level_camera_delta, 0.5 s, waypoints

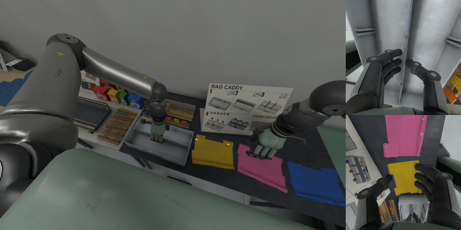R 354 491 180, 0 100 0, -30 0 -95, 50, tips 0 -35 145, 23 33 146, 0 33 146, -23 33 146. L -74 612 275, -5 99 -14, 32 15 94, 9, tips 0 15 144, 23 -12 146, 0 -12 146, -23 -12 146. Base. Head 17 54. Camera 1423, 0 82 58, 100 0 0

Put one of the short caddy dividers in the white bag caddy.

R500500500500500500501t500500499i500500500m500500500r500500500 L501491500500500500517t500508500i500492500m500491500r500491500 B500500500 E499501
